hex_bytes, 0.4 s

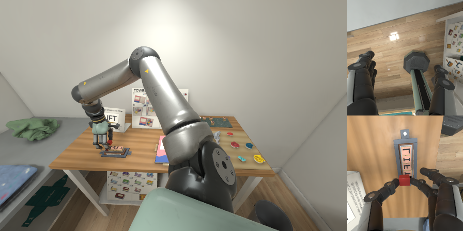R -364 477 466, 0 100 2, -3 2 -100, 21, tips 0 -21 145, 23 41 147, 0 17 147, -23 41 147. L -561 305 -191, 0 100 0, 32 0 95, 126, tips 0 76 145, 23 -74 147, 0 -74 147, -23 -74 147. Base. Head -71 33. Camera 568, 0 55 84, 100 0 0

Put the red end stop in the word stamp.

70A8789097FC809817F42800800800800800800800800800800800800800800800800800800000800800800800800800800800800800800800800800800800800
